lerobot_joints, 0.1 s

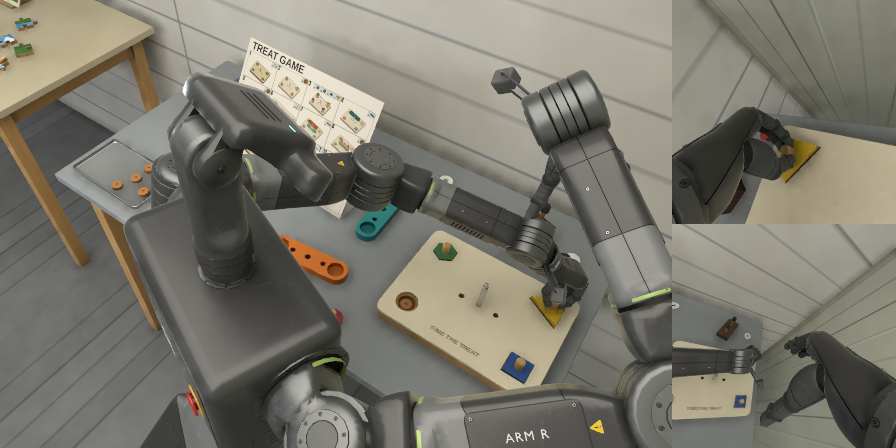R joints 115 34 -73 103 -99 101 -114, 456 -114 458, 0 0 -100, 100 0 0, 96, tips 15 -12 123, 21 106 124, 4 106 125, -13 107 122, -28 104 102. L joints 77 -7 -95 46 58 -47 42, 611 -117 62, 0 0 -100, -92 40 0, 10, tips 16 -34 124, 24 -59 125, 7 -59 125, -10 -42 56, -22 -42 51. Torso joints 326. Base. Camera -97 -394 1010, 35 55 -76, 85 -53 1
{"right_j1.pos": 115.0, "right_j2.pos": 34.2, "right_j3.pos": -73.3, "right_j4.pos": 102.5, "right_j5.pos": -98.8, "right_j6.pos": 101.1, "right_j7.pos": -114.0, "right_grip.pos": 100, "right_thumb_x.pos": 14.9, "right_thumb_y.pos": -12.0, "right_thumb_z.pos": 123.1, "right_index_x.pos": 21.1, "right_index_y.pos": 105.6, "right_index_z.pos": 124.2, "right_middle_x.pos": 3.9, "right_middle_y.pos": 106.3, "right_middle_z.pos": 125.3, "right_ring_x.pos": -12.5, "right_ring_y.pos": 106.7, "right_ring_z.pos": 121.6, "right_little_x.pos": -28.1, "right_little_y.pos": 104.4, "right_little_z.pos": 102.2, "left_j1.pos": 76.8, "left_j2.pos": -6.7, "left_j3.pos": -94.8, "left_j4.pos": 45.5, "left_j5.pos": 57.6, "left_j6.pos": -47.5, "left_j7.pos": 42.0, "left_grip.pos": 10, "left_thumb_x.pos": 15.5, "left_thumb_y.pos": -34.0, "left_thumb_z.pos": 124.3, "left_index_x.pos": 23.5, "left_index_y.pos": -58.8, "left_index_z.pos": 125.3, "left_middle_x.pos": 6.6, "left_middle_y.pos": -58.9, "left_middle_z.pos": 125.0, "left_ring_x.pos": -9.9, "left_ring_y.pos": -42.1, "left_ring_z.pos": 55.9, "left_little_x.pos": -21.9, "left_little_y.pos": -41.6, "left_little_z.pos": 50.7, "t1.pos": 325.8, "forward.pos": 0.0, "left.pos": 0.0, "turn_left.pos": 0.0}

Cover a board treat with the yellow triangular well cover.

{"right_j1.pos": 115.0, "right_j2.pos": 34.2, "right_j3.pos": -73.3, "right_j4.pos": 102.5, "right_j5.pos": -98.8, "right_j6.pos": 101.1, "right_j7.pos": -114.0, "right_grip.pos": 100, "right_thumb_x.pos": 14.9, "right_thumb_y.pos": -12.0, "right_thumb_z.pos": 123.1, "right_index_x.pos": 21.1, "right_index_y.pos": 105.6, "right_index_z.pos": 124.3, "right_middle_x.pos": 3.9, "right_middle_y.pos": 106.3, "right_middle_z.pos": 125.3, "right_ring_x.pos": -12.6, "right_ring_y.pos": 106.7, "right_ring_z.pos": 121.6, "right_little_x.pos": -28.2, "right_little_y.pos": 104.3, "right_little_z.pos": 102.2, "left_j1.pos": 75.9, "left_j2.pos": -7.3, "left_j3.pos": -94.9, "left_j4.pos": 44.1, "left_j5.pos": 57.2, "left_j6.pos": -46.5, "left_j7.pos": 41.6, "left_grip.pos": 0, "left_thumb_x.pos": 16.3, "left_thumb_y.pos": -42.4, "left_thumb_z.pos": 122.1, "left_index_x.pos": 22.6, "left_index_y.pos": -53.8, "left_index_z.pos": 123.6, "left_middle_x.pos": 5.6, "left_middle_y.pos": -55.8, "left_middle_z.pos": 123.9, "left_ring_x.pos": -10.4, "left_ring_y.pos": -41.7, "left_ring_z.pos": 56.5, "left_little_x.pos": -21.6, "left_little_y.pos": -41.6, "left_little_z.pos": 50.6, "t1.pos": 325.9, "forward.pos": -0.1, "left.pos": 0.1, "turn_left.pos": 0.0}
